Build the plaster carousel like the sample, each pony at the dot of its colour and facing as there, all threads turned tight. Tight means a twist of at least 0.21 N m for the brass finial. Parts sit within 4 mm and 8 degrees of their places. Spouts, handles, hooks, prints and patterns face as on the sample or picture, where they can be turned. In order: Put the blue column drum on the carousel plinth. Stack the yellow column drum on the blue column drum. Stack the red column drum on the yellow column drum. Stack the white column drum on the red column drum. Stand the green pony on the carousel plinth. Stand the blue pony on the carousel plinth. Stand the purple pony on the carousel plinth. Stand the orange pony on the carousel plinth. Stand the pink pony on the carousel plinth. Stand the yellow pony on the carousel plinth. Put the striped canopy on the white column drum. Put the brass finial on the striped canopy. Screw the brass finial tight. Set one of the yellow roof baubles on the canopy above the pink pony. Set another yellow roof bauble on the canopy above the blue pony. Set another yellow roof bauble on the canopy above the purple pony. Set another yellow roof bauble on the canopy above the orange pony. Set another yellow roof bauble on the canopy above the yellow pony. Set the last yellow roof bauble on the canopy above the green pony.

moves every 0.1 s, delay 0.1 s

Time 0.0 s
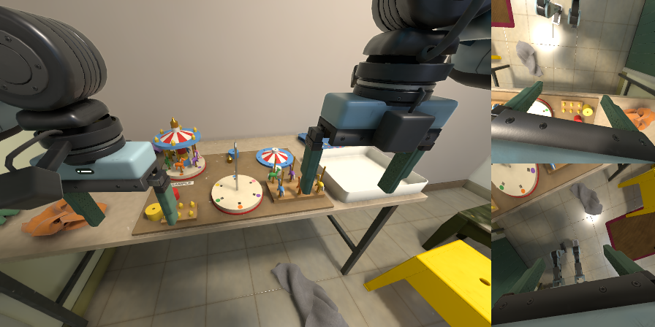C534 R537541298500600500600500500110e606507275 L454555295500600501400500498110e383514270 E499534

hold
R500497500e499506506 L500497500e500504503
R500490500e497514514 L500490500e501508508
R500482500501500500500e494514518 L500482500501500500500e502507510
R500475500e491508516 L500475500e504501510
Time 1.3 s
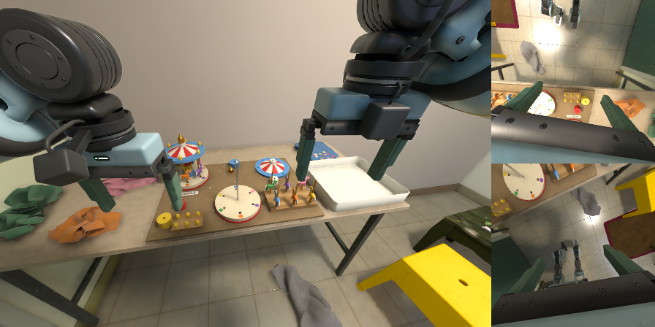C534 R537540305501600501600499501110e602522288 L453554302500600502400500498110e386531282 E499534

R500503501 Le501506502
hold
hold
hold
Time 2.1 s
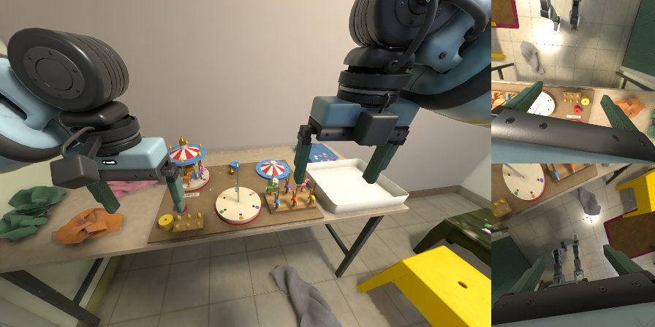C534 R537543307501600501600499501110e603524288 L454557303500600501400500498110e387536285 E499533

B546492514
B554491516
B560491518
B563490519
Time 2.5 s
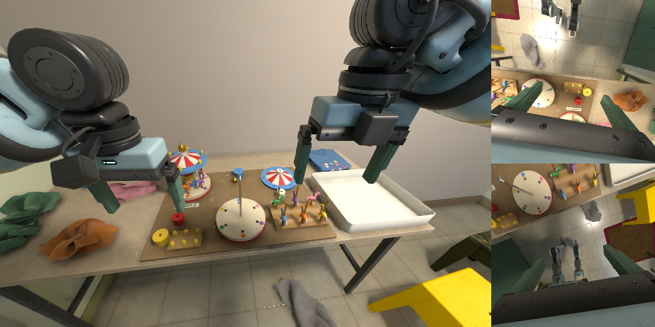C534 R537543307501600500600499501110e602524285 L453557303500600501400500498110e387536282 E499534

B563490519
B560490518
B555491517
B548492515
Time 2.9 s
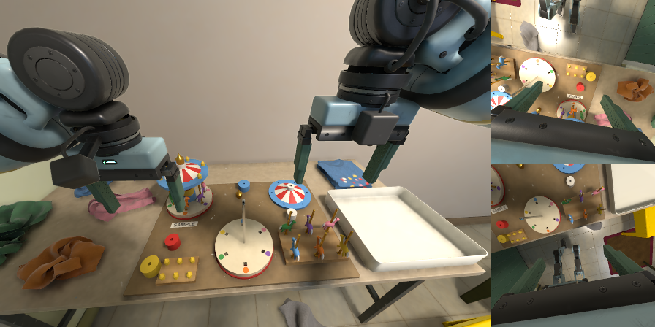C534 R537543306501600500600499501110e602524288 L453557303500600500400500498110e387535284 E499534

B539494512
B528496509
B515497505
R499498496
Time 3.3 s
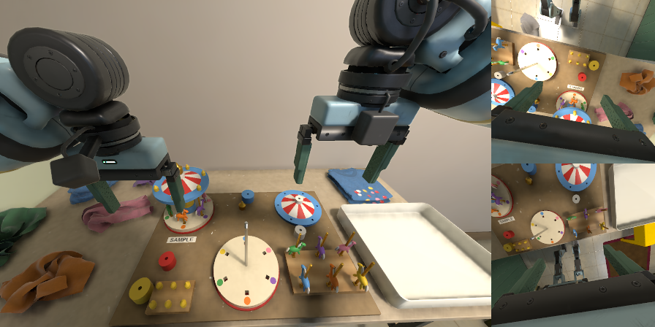C534 R537543306501600500600499501110e602524286 L453557303500600500400500498110e387535283 E499534

hold
hold
hold
hold
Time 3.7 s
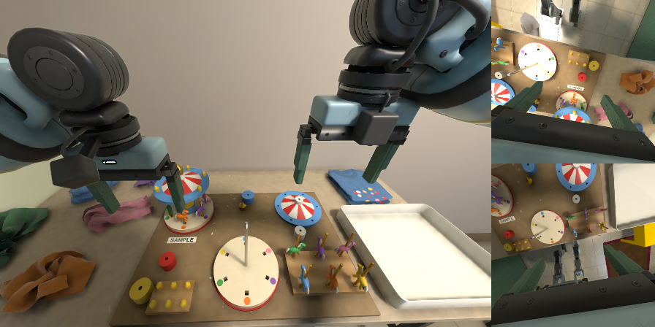C534 R537543306501600501600499501110e602524289 L453557303500600501400500498110e387536285 E499533

hold
hold
hold
hold
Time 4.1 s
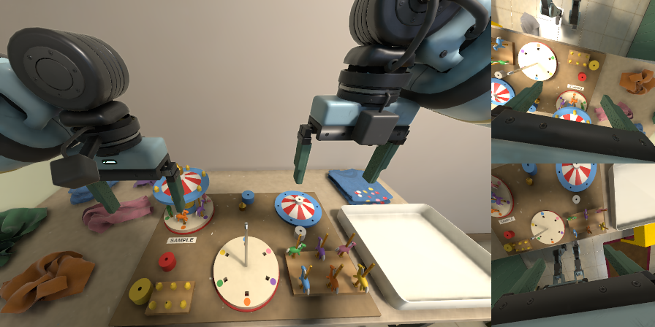C534 R537543306501600500600499501110e602524289 L453557303500600501400500498110e387535285 E499534

hold
E500507
E501528
E503553
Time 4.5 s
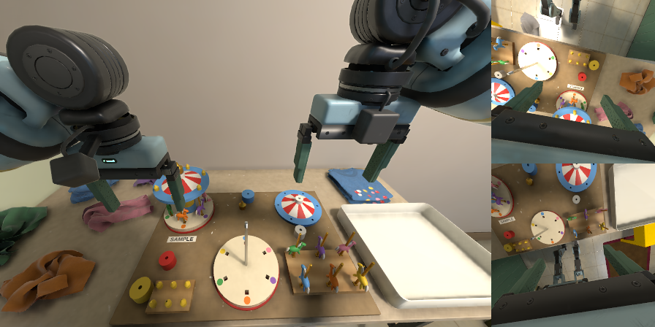C535 R537543307501600500600499501110e602523289 L453557303500600501400500498110e387535285 E499534

E503569
E503563
hold
hold
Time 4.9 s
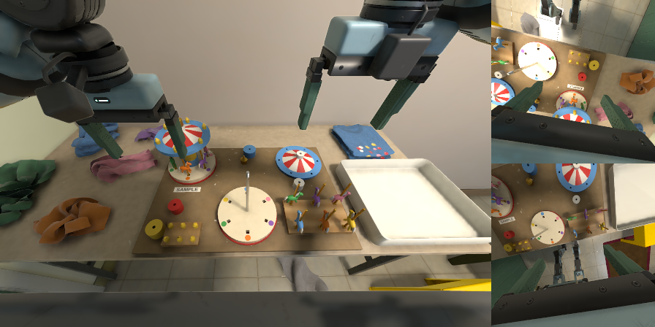C550 R537538309501600500600499500110e603519291 L454552307500600501400500499110e388530289 E500549

hold
hold
hold
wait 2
R498504504501500500500e501496498
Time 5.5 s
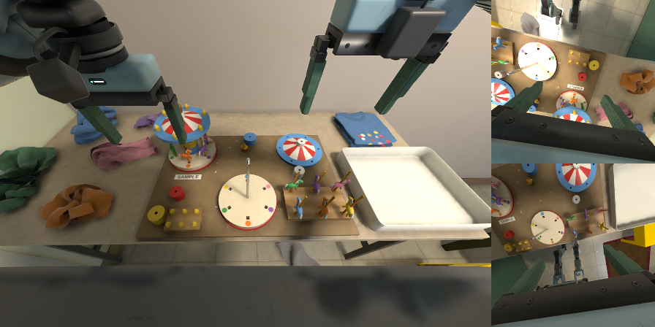C552 R538537310501600500600499499110e603518291 L454551307500600501400500499110e388530289 E500551

R495510510502500500496e502492496
R491519519505500500500e501491496
R488528528507500500495e498492498
R485535535509500500500e494498503
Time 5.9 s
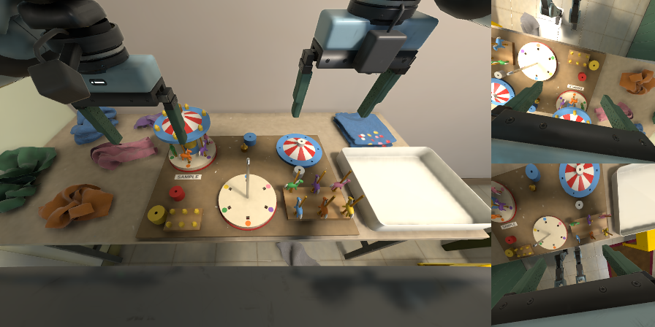C552 R535543316501600505600499499101e603515290 L454551307500600501400500499110e388530289 E500551

R483539540510500501496
R482542542510499501500
R482542543511499500496
R482541542511500500500
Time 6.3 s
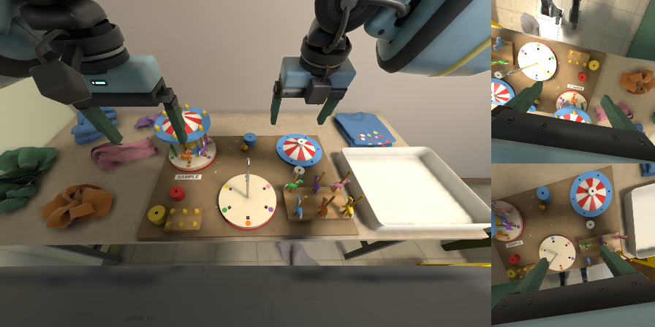C552 R529558331500598517600500500097e599519294 L454551307500600501400500499110e388530290 E500551

R482541541511500501496
R482541542511500501500
R481541542511500501495
R481541542511500501500
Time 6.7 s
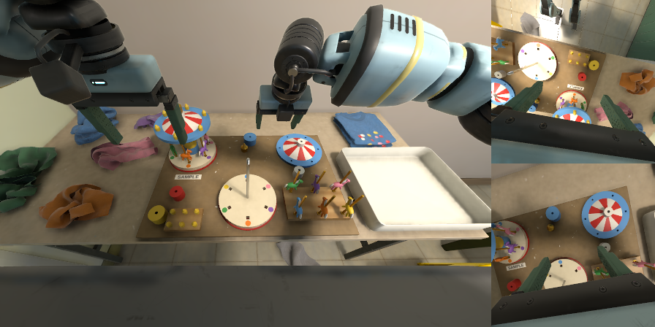C552 R521578351501594534600499500084e591528299 L454551307499600501400499499110e388530290 E500551

R481542542511500501496
R482542542511500501500
R482541541511500501496
R482541541511500501500
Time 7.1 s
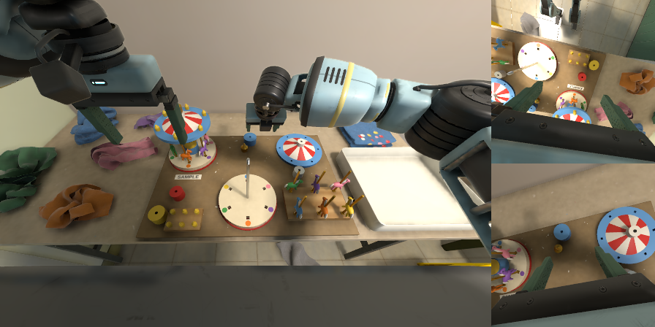C552 R514593367500588547600500500080e581539304 L454551307499600501400499499110e388530290 E500551

R482541540511500501497
R484538536510500500500
R486533530508500500500
R491524520506501501500
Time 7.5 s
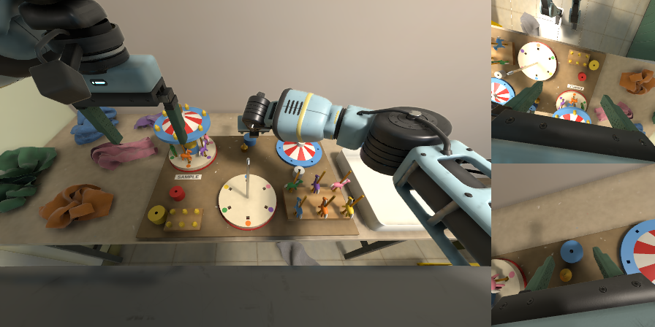C552 R507610384500580560600499501073e567550305 L454551307499600501400499499110e388530289 E500551

R495517510
R498509504
R499503501501500500500
hold
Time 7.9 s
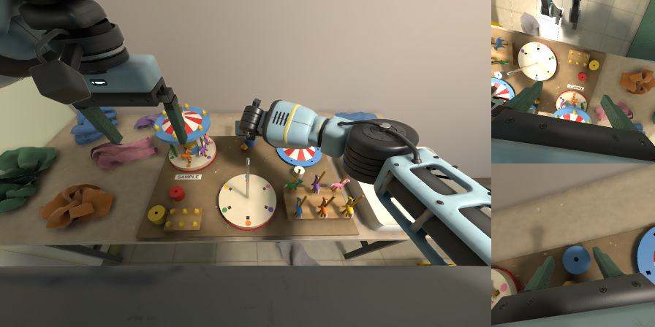C552 R505618390500577564600500500073e559556305 L454551307500600501400500499110e388530290 E500551

hold
R501504501
R502508502
R503515503
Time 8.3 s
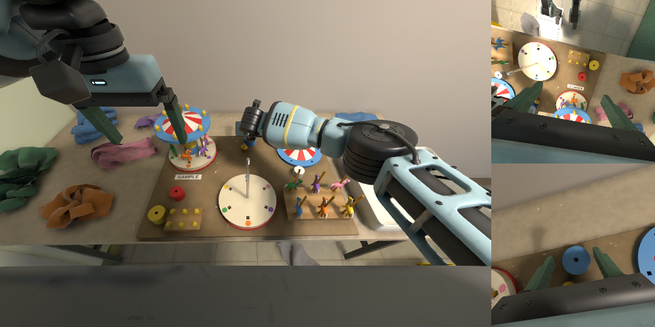C552 R505619391500576564600500500073e559556305 L454551307500600501400500499110e388530290 E500551

R503520503
R502518502
R500512501500500500469
R500505500
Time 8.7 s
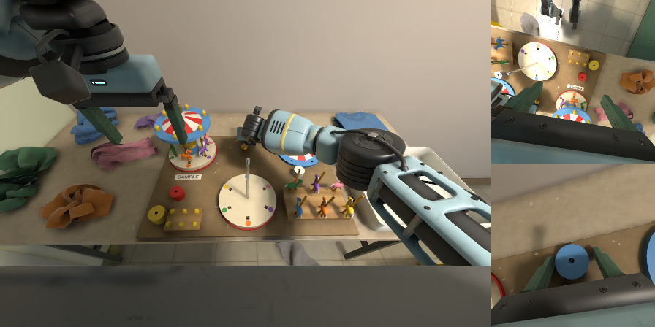C552 R506625391500577564600500500073e557560304 L454551307500600501400500499110e388530289 E500551

hold
hold
L500501500
R500497500 L498505500502503500500
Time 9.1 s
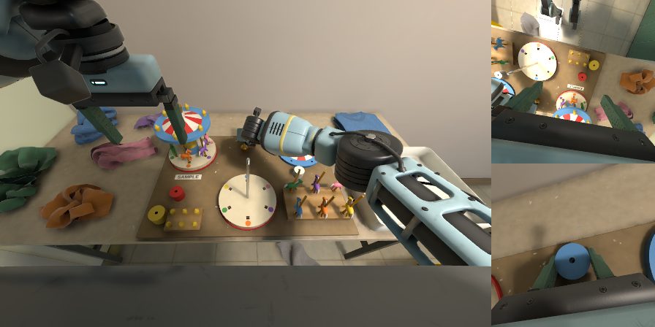C552 R506627392500576564600500500055e557561303 L454551307500600501400500499110e388530290 E500551

R500493500 L495512500504508500493e490502493
R500485500 L490523499507515499500e479503484
R500479499500499500500 L485533499510521498490e469507475
R499472493500497500500 L482543499513527496500e463519467
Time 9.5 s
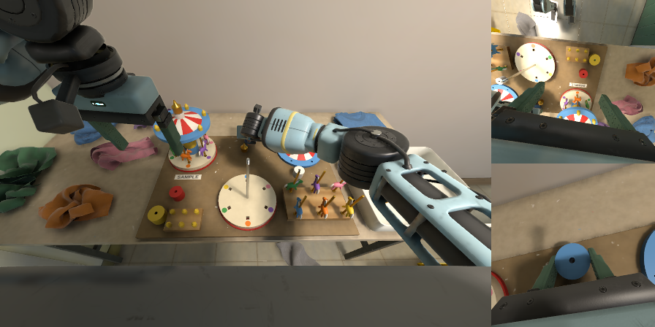C552 R506623391500576565600500501055e558559304 L452557307500600507401500511103e383531286 E500551

R498465485500494500500 L481548498514531494493e459530458
R498459475500491500500 L481551497514533492500e458532447
R498456467500488500500e537468499 L481551496514533491492
R498457463500486500500 L483548495512532490500
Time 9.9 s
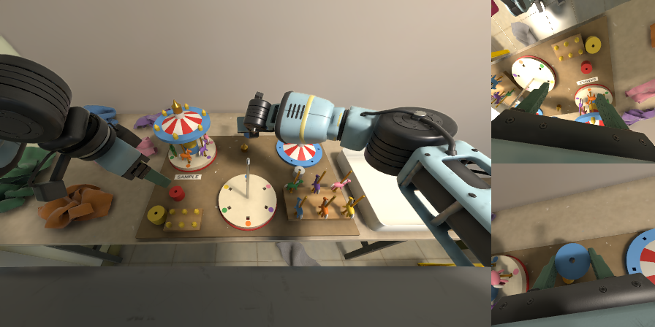C552 R505607383493576564599500511055e568550305 L443580306518595524419501558081e366541268 E500551

R498459464500486500500 L484545495511531489492
R498465466499488500500 L485543495509528489500
R498468469500489500500 L486538496507525489500
R497470469500489500500 L488535496505524489495
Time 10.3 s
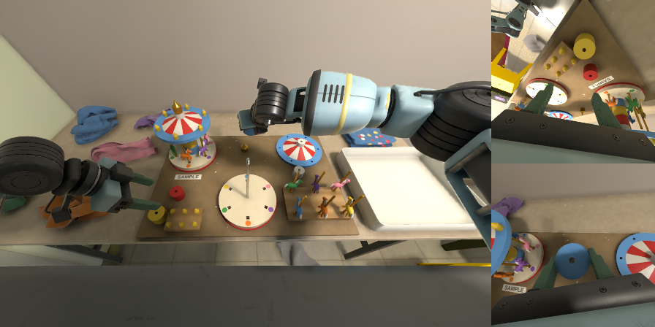C552 R504591368481576562596500530055e582539303 L436600304543587523451501587072e355547243 E500551

R498469464500488500500 L488534495505523490500
R498467458500487500500 L488533495504521491500
R497467453500486500500 L491527496503515493500
R497469450499485500500 L496517498502508496500
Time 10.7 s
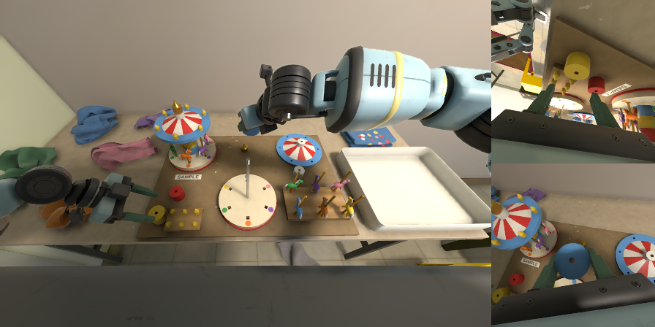C552 R503579354471576558590500544055e592531300 L432613302560579512479501598067e354549237 E500551

R497472448499485500500e517481488 L499509499
R498475447500486500500e517483488 L500503499500501500500
R498480451500487500500e513485490 L500500500
R498486459500489500500e509490492
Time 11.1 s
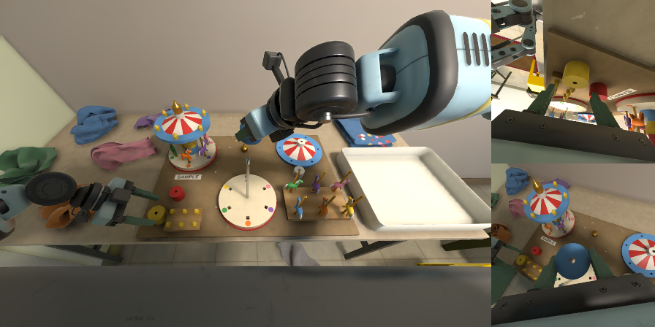C552 R502565329459576550577500564055e600523294 L431617301564577509486500599067e354550237 E500551

R498494472500493500500
R499501484499496500500
R499503493499498500500
R500501498500499500500
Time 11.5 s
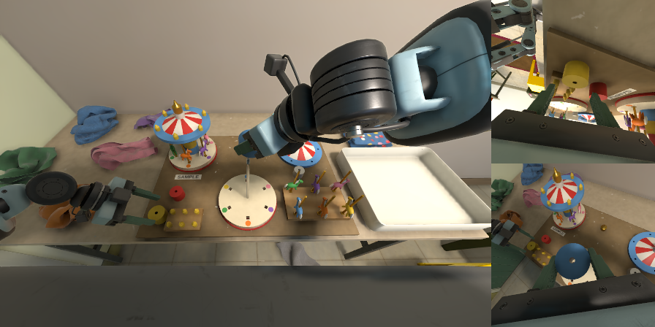C552 R501564318454577545571500571055e603521292 L431618302564577509486500599067e354550237 E500551

hold
R500500500
hold
R499504500
R498508499
R496512498499500499500
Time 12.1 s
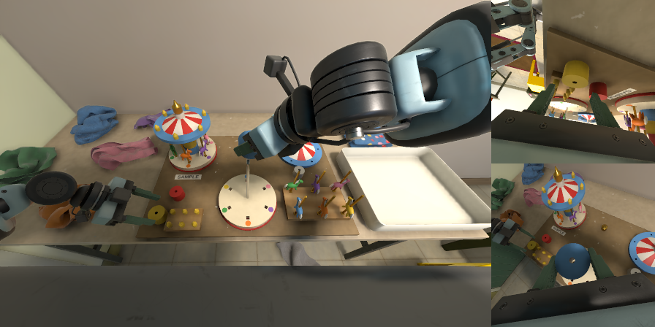C552 R501564318454577545570500571055e603521292 L431617302564577509486500599067e354550237 E500551

R496514498
R497514499
R499512500
R500514500
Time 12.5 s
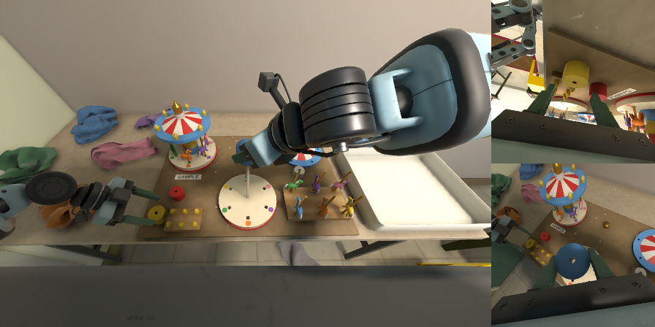C552 R499570318455577544570500571055e601524294 L431617302564577509486500599067e354550237 E500551

R500519500
R500530500
R500538500
R500542500e498526504
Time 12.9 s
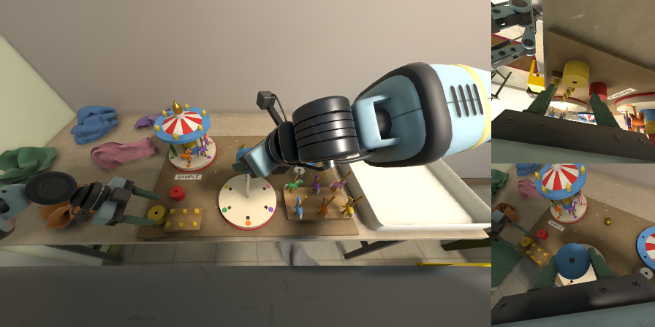C552 R499579318455578544570500571055e600530295 L431617302564577509486500599067e354550238 E500551

R500543500e498526503
R500543500e498528502
R500543500e498530501
R500544500e497531500
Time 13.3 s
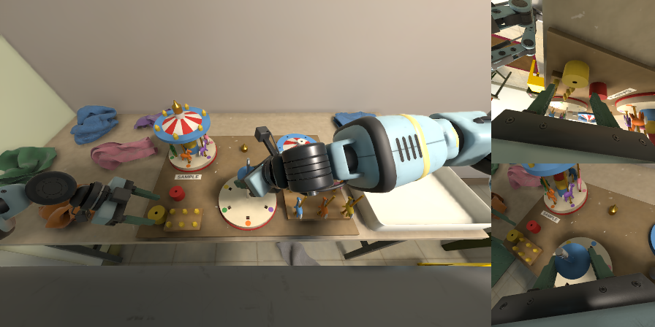C552 R499596318455578544570500571055e600542297 L431617302564577509486500599067e354550237 E500551

R499543500e497530499
R499536500e497525498
R499529500e498520498
R499520500e498512499
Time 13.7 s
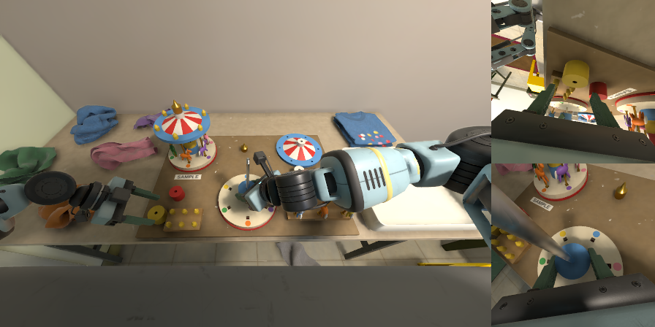C552 R499614318455578544570500571055e598554296 L431617302564577509486500599067e354550237 E500551

R500511500
R499504500
hold
hold
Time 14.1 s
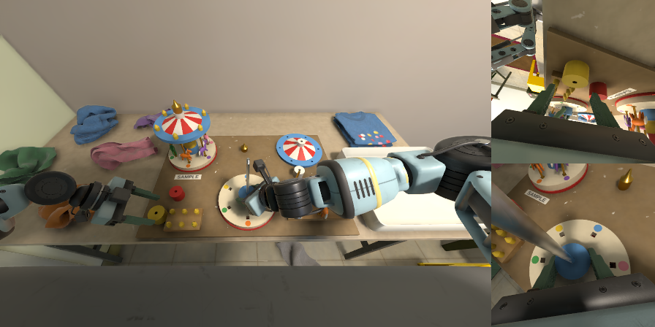C552 R500622318455578544570500571055e598558296 L431617302564577509486500599067e354550237 E500551

R499500500500500501515
hold
hold
hold
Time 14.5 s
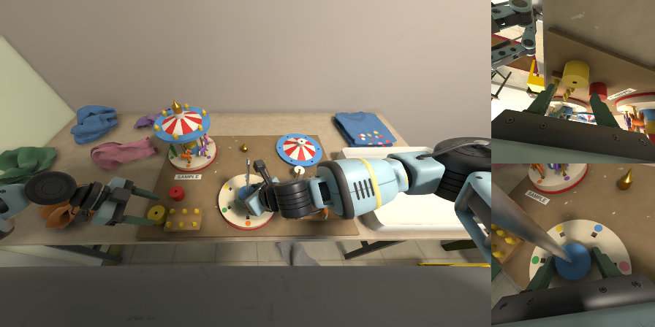C552 R499622318454577544570500571070e598558296 L431617302564577509486500599067e354550237 E500551

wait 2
R503497497 L500504500
R507494494 L501510500
R512490489 L501517500
R518485486499501499500 L501521500
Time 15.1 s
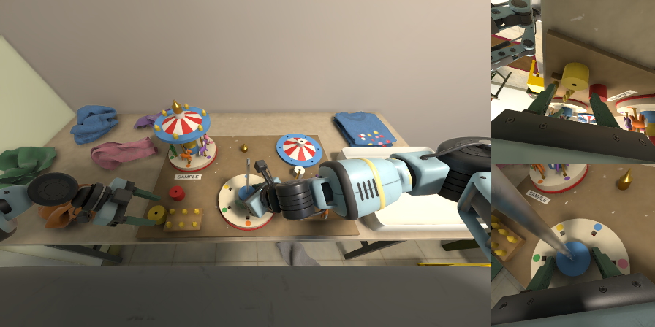C552 R500621317454577544570500572070e599558295 L431618302564577509486500599067e354551238 E500551

R525478487497505497500 L501519499
R531471490495511495500 L500513500500500500469
R539467495491517492500 L500506500
R547466499487521490500
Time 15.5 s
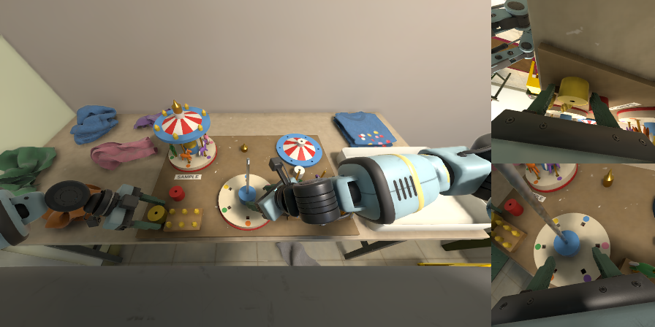C552 R511611311461580545576501565070e607551292 L431627301564577509486500599067e355554240 E500551

R553470501485523491500e522464484
R557475501484524492500e526470478
R560479500484524493500e528479473
R561483499483524494500e529487470
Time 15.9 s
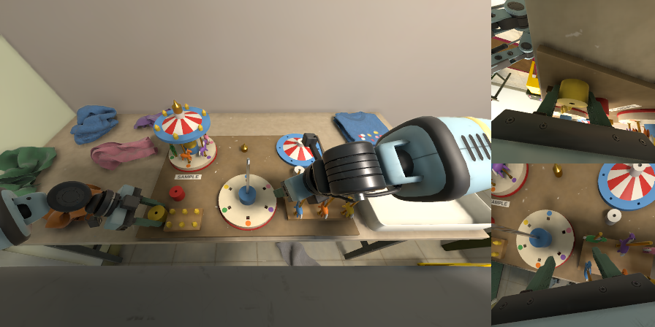C552 R530600310482591538591501541070e617537285 L431627302564577509486500599049e355554240 E500551

R561487499483524496500e529493467 L500497500
R560489500483523498500e525496467 L500492500
R554491499485521499500 L500486500
R546492499487518499500 L501481500
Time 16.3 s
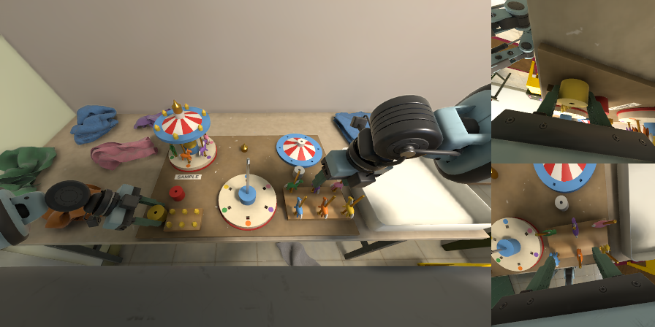C552 R558592310499599515600501503070e629533271 L431626302564577509486500599049e355553240 E500551

R532494499491513500500 L508475502
R519497500495508500500 L517470504
R509499500 L530467506500499500500
R503500500499501500500 L540465508500498500500e506501524
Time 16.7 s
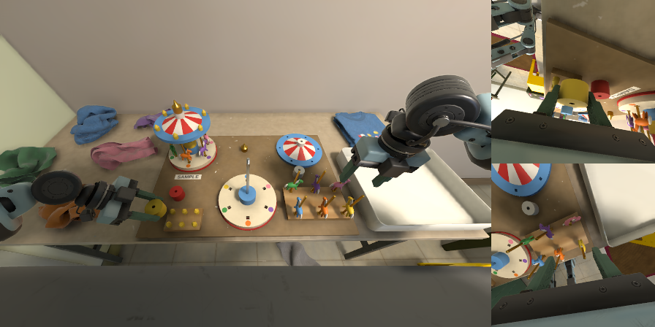C552 R573590309500600501598500483070e634534263 L435615302564577509486500599049e355551240 E500551

L545465508500497500500e510502532
R500500501 L545465508e512502535
L545464509500498499500e516501539
L545464509500497499500
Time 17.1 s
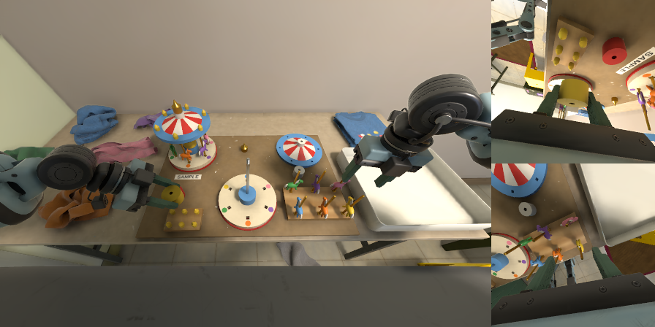C552 R574589309500600500598500482070e635534262 L453600306563577511483500598048e358552252 E500551

L545465508
L545464508500498500500
L545465509500497500500
L545465509500497499500e535485542
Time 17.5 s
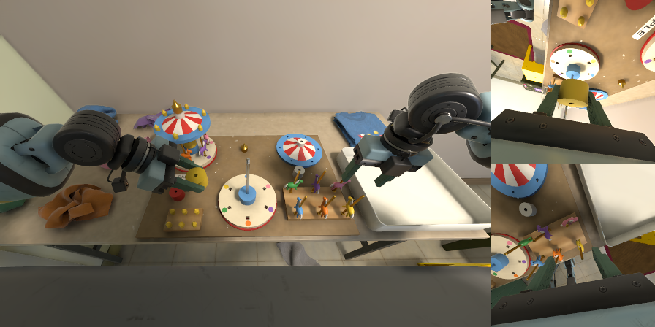C552 R574589309500600500598500482070e635534263 L472585310563577513479500598048e368551271 E500551

L545465508500498499500
L543466508500498500500
L538471507500498500500
L531478506500498500500
